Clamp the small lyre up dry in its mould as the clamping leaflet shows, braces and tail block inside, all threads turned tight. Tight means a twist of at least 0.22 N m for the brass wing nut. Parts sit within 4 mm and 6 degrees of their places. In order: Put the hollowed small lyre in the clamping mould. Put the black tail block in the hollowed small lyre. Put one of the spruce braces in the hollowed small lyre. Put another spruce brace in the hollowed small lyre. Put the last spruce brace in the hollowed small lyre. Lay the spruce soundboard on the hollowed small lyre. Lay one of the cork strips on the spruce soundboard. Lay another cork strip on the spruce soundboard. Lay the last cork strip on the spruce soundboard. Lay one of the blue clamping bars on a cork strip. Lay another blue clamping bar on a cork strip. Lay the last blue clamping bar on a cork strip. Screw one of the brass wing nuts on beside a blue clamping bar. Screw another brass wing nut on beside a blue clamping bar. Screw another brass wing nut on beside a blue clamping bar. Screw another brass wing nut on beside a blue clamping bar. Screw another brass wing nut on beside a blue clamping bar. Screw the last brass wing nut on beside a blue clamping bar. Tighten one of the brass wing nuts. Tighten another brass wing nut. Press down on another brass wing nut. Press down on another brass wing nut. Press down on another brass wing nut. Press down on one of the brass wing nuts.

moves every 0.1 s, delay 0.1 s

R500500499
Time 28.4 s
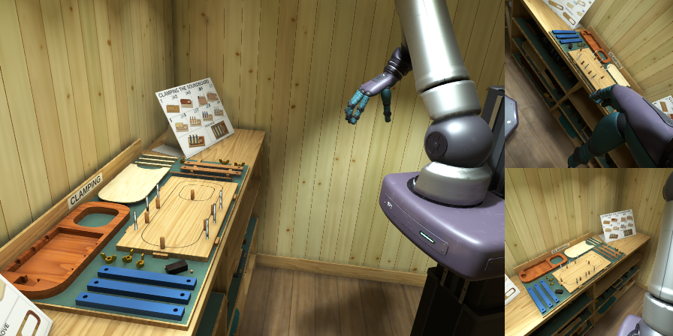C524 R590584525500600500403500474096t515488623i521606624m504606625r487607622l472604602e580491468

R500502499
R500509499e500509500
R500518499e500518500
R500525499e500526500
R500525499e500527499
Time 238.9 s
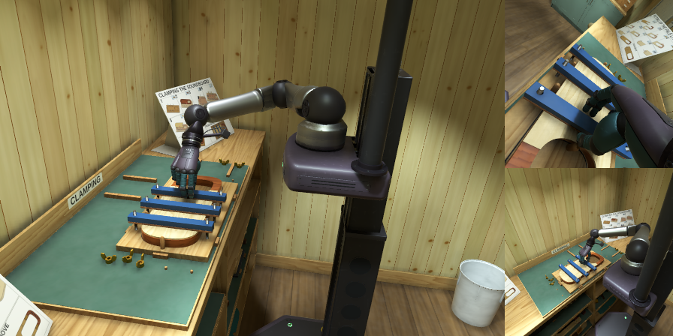C524 R457645518498600499486499401036t515521624i524572625m506572625r490541563l478539557e531584595

Rr500500502
Rr500500502
Rl501500501
Rr500499501
R501498499r500499501l500500501
R501491499l500500501
R500484498500501499500e499493501
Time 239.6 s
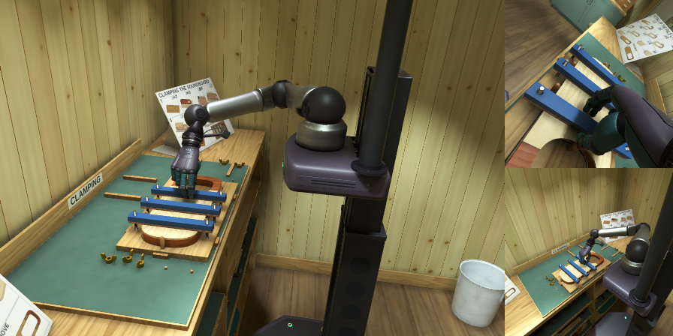C524 R457645518498600499486499401036t515521624i523572625m506572625r490540566l479539559e531584595

R498479495500503499500e496491500
R497479492500504499500e495490500
R497484492e494492499
hold
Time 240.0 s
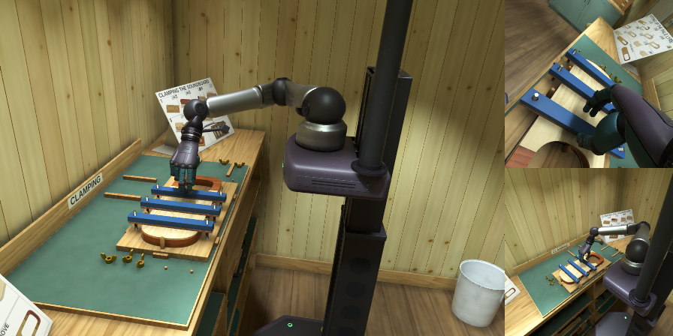C524 R456639516499600499483499401036t515521624i523572625m506572625r490540566l479539560e529581595

R500496497500501500500
hold
hold
hold
Rt500499500i500502500m500499500
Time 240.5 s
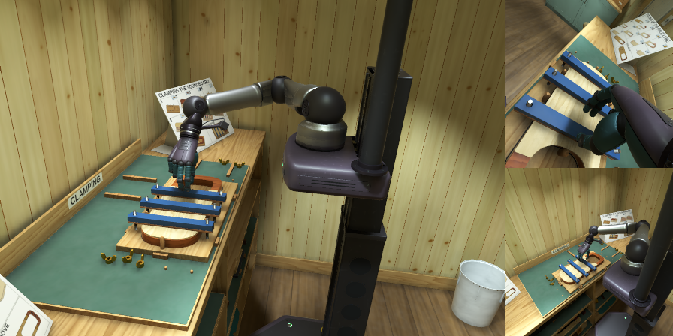C524 R456638515500600499482499402036t515521624i523572625m506572625r490540566l479539560e529580595

Rt500492501i499510502m500490494
Rt500480502i496522502m499475477
Rt501472500i495527499m500475462
Rt501475497i494522496m500485462
Ri495512497m501495476
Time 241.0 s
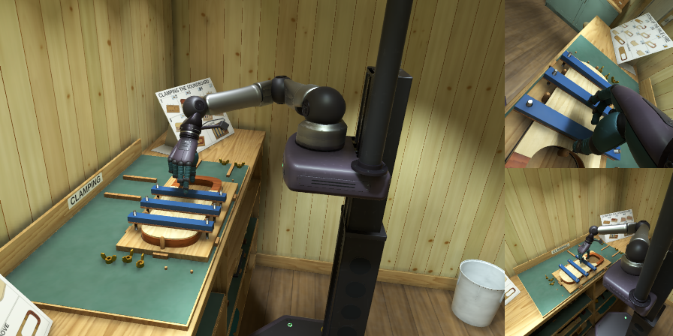C524 R456638515500600499482499402059t515497626i519598626m505546594r490540566l479539560e529580595

Rm501498490
Rm500499494
hold
hold
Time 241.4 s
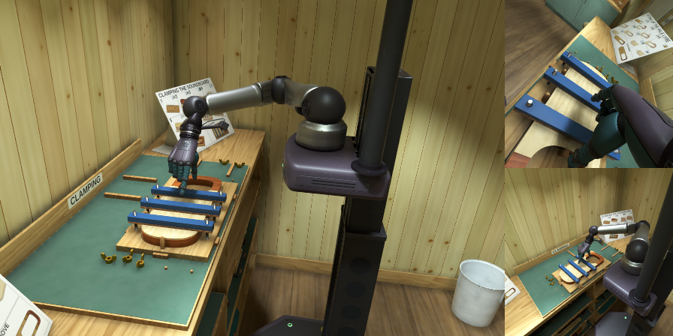C524 R456638515500600499482499402071t515488623i515604624m506543576r490540566l479539560e529580595

hold
R494498487t500516501i500489501
R486498474t500517501i500488501
R477497458500501500500t500515501i500487501e454496482
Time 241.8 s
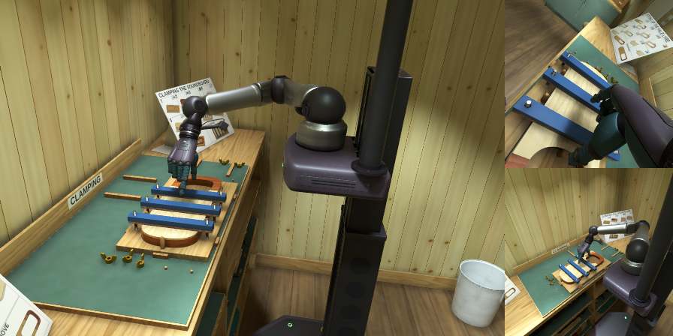C524 R454638513500600499482499402054t515500624i515595626m506543575r490540566l479539560e526580594

R471497448t500514500i500489500e446496476
R468496441t500515500i500488500e441496470
R467495438500501500500t500513500i500490500e439495464
R466495436t500511500i500489500e441494461
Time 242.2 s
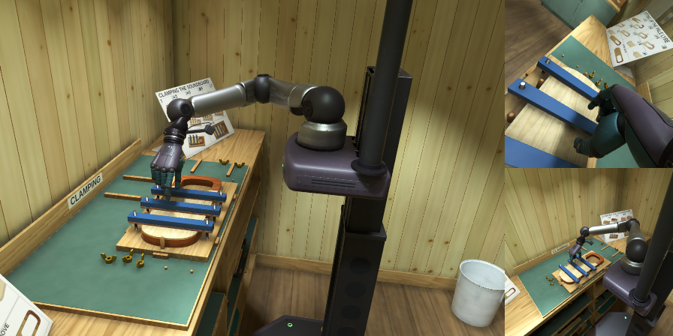C524 R444637496500600499481499402030t515517624i515581626m506543575r490540566l479539560e508578586

R466495436500502500500t500508500i500488500e442495455
R465495436t500502499i500494499m500500499e446493453
R465495436t501517495i502481495m500500497r500500498l500500498e450496450
R465496436500501501500t500502499i500495499m501500500r500500499l501500500e453497446
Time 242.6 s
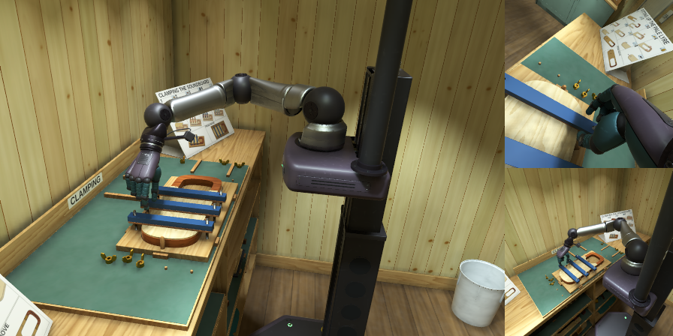C524 R432636477501600500479500402015t516526623i516568624m506543573r490540566l478539559e490576573

R465497436500501501500t501516496i502483495m500500499r500500498l500500499e456499442
R466503437t499493502i498507502m500500502r500500501l500500501e461502441
R469511441500502501500t501508499i501493499m500500499r500500499l500500499e466508441
R475523453t499490503i498511503m500500501r500500501l500500501
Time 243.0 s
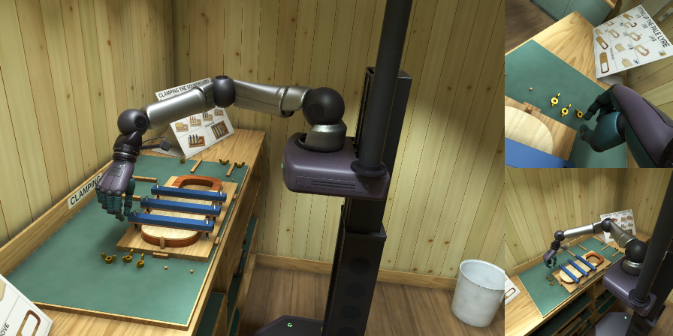C524 R420636457501600500478500402006t516531623i516562624m506543574r490540565l478539559e476576555

R483534467
R491539482
R497537492
R500525498t500499500
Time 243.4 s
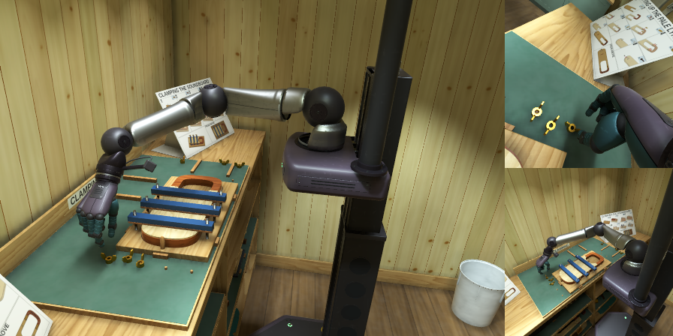C524 R415647449501600500477500403016t515525624i515569625m506543574r490540566l478539560e472582545

R501514501
Re501508500
hold
hold
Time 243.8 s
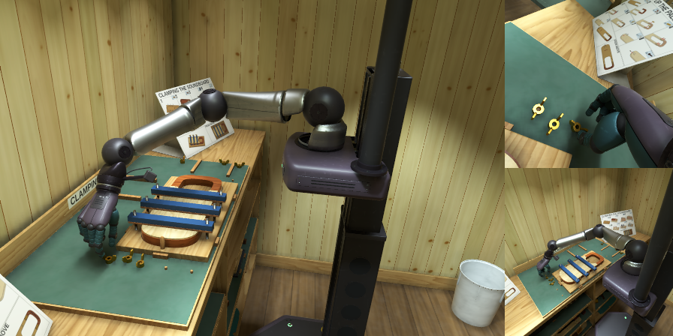C524 R415651449500600500477500403016t515525624i515569625m506543574r490540566l478539560e472584545

hold
R502509502
R502518503
R502523503
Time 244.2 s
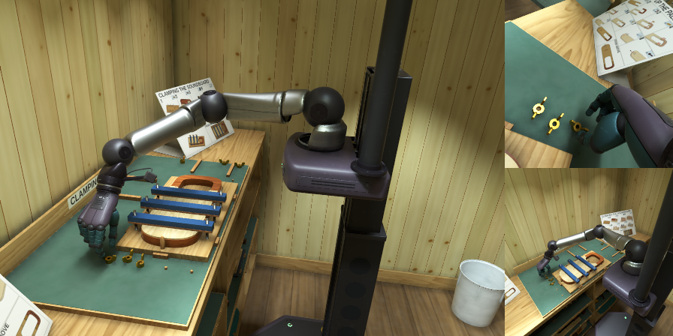C524 R415653449500600500477500403016t515525624i515569625m506543574r490540566l478539560e472586545

R501520502
R501512501
hold
hold
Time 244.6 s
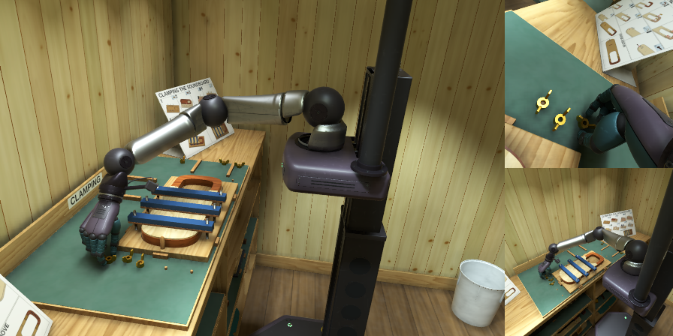C524 R415658449500600500477500403016t515525624i515569625m506543574r490540566l478539560e472588545

Rt500505500i500496500
hold
Ri500496500
Rt500504500i500495500
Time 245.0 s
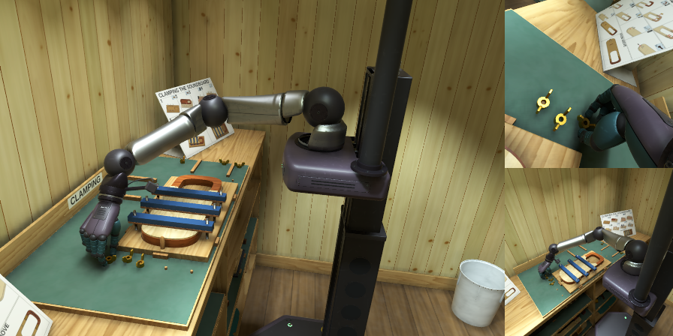C524 R415659449500600500477500403010t515529624i515565625m506543574r490540566l478539560e472588545

Rt500504500
Rt500504499i500496499
Rt502517494i503484494m500500498r500500498l501500498
Rt503528488i505473487m500500497r500500497
